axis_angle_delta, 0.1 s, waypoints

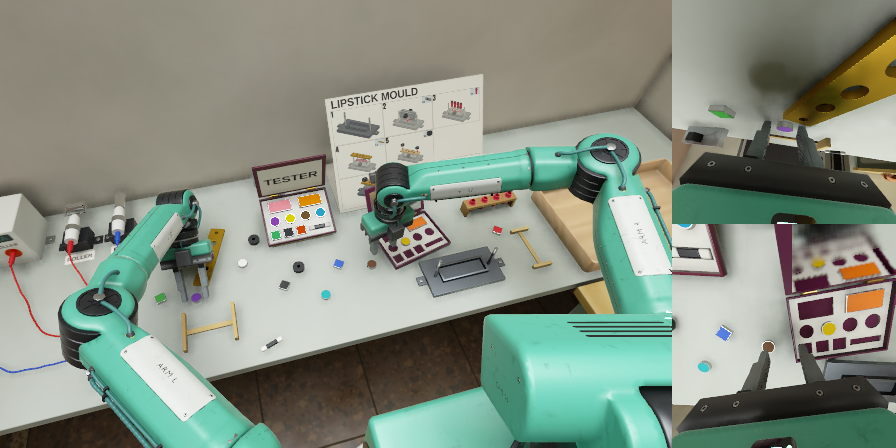R 576 -28 62, -1 1 -100, 23 -97 -1, 42. L 581 426 16, -70 3 -71, -3 -100 -1, 38. Base. Camera 56 218 886, 59 -15 -80, -25 -97 0

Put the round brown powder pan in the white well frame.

right position: -1.0 2.3 -1.5; rotation: 0.63 0.12 -0.77 0.6
left position: 0.0 0.0 0.4; rotation: -0.01 -1.00 0.00 4.7
base: 0.0 0.0 0.0
